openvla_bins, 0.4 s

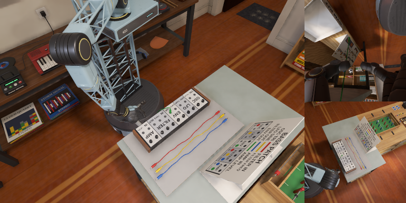R -44 123 1285, 65 32 69, -20 -80 56, 26, tips 0 -25 158, 30 124 157, 0 24 160, -30 124 157. Base. Camera 1787, -6 -57 -82

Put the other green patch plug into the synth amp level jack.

138 171 178 131 150 141 44 128 128 128 128 128 128 128 128 128 128 128 128 128 128 128
